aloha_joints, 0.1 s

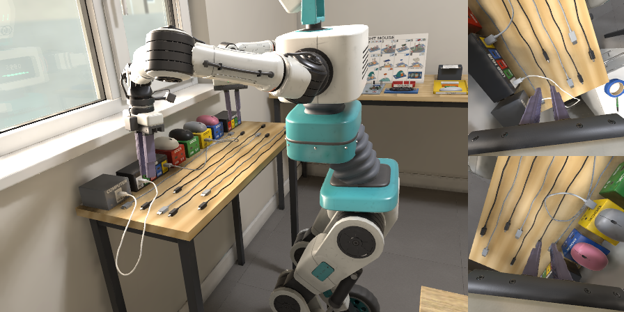R joints 89 51 -85 110 -94 99 -49, 442 -257 88, 3 -12 -99, 96 29 0, 22. L joints 119 52 -124 104 100 -79 112, 464 308 89, 3 9 -100, -92 40 0, 22. Torso joints 298. Base. Camera -148 1071 471, 39 -85 -36, -92 -38 -9
[2.076, 0.916, -2.157, 1.808, 1.741, -1.376, 1.955, 0.17, 1.553, 0.894, -1.478, 1.914, -1.648, 1.732, -0.856, 0.17, 0.298, 0.000, 0.000, 0.000]

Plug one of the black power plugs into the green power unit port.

[2.068, 0.942, -2.177, 1.791, 1.718, -1.388, 2.073, 0.17, 1.533, 0.939, -1.480, 1.922, -1.653, 1.730, -0.735, 0.17, 0.298, 0.000, 0.000, 0.000]
